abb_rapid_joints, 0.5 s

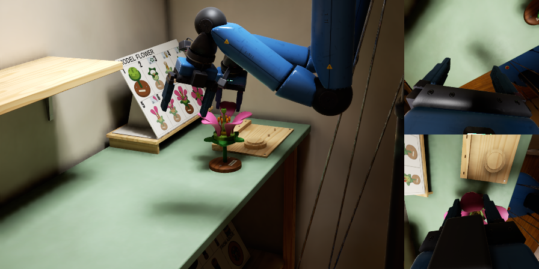R joints -27 3 103 -19 -101 96, 458 -98 178, 22 -24 -95, -94 -31 -14, 53. L joints 9 -9 135 0 -106 125, 412 266 278, 34 5 -94, -68 -68 -28, 94. Torso joints 839. Base. Camera -217 1380 665, 44 -83 -34, -89 -45 -4
T_ROB_R: MoveAbsJ [-27.4,3.0,103.5,-18.6,-101.0,96.1], vmax, fine, tool0;
T_ROB_R: g_MoveTo 53.0;
T_ROB_L: MoveAbsJ [8.8,-8.8,134.9,0.2,-106.1,124.5], vmax, fine, tool0;
T_ROB_L: g_MoveTo 94.0;
Set_torso [838.9];
Set_base [0.0,0.0,0.0];

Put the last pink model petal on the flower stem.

T_ROB_R: MoveAbsJ [-27.9,2.9,102.6,-18.5,-100.2,96.9], vmax, fine, tool0;
T_ROB_R: g_MoveTo 43.1;
Set_base [0.1,0.0,0.0];
